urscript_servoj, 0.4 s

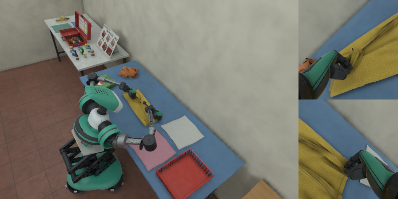R joints 136 52 -103 115 71 -73 66, 604 -148 25, -1 -1 -100, 100 0 -1, 0, tips 15 41 123, 22 54 126, 4 54 125, -13 55 122, -29 58 110. L joints 127 65 -89 128 69 -81 65, 546 181 35, -1 1 -100, -100 -1 1, 0, tips 13 -48 121, 22 -51 125, 4 -54 124, -13 -55 122, -29 -58 110. Torso joints 53. Base. Camera -182 -1004 1395, 44 56 -70, 82 -56 7
servoj([2.3798, 0.9119, -1.7906, 2.0042, 1.2353, -1.2684, 1.1540]) # right
rq_move(255) # right
set_thumb([0.015, 0.041, 0.123]) # right
set_index([0.022, 0.054, 0.126]) # right
set_middle([0.004, 0.054, 0.125]) # right
set_ring([-0.013, 0.055, 0.122]) # right
set_little([-0.029, 0.058, 0.110]) # right
servoj([2.2237, 1.1327, -1.5484, 2.2388, 1.2037, -1.4160, 1.1352]) # left
rq_move(255) # left
set_thumb([0.013, -0.048, 0.121]) # left
set_index([0.022, -0.051, 0.125]) # left
set_middle([0.004, -0.054, 0.124]) # left
set_ring([-0.013, -0.055, 0.122]) # left
set_little([-0.029, -0.058, 0.110]) # left
set_torso([0.053])
set_base([0.000, 0.000, 0.0000])

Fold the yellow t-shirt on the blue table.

servoj([2.3879, 0.9452, -1.7799, 2.0709, 1.2338, -1.2953, 1.1809]) # right
rq_move(168) # right
set_thumb([0.015, 0.023, 0.124]) # right
set_index([0.021, 0.070, 0.125]) # right
set_middle([0.004, 0.071, 0.125]) # right
set_ring([-0.013, 0.070, 0.122]) # right
set_little([-0.028, 0.073, 0.109]) # right
servoj([2.2409, 1.1397, -1.5223, 2.2750, 1.2345, -1.4529, 1.1521]) # left
rq_move(170) # left
set_thumb([0.015, -0.023, 0.124]) # left
set_index([0.021, -0.069, 0.126]) # left
set_middle([0.004, -0.070, 0.126]) # left
set_ring([-0.013, -0.069, 0.122]) # left
set_little([-0.028, -0.072, 0.109]) # left
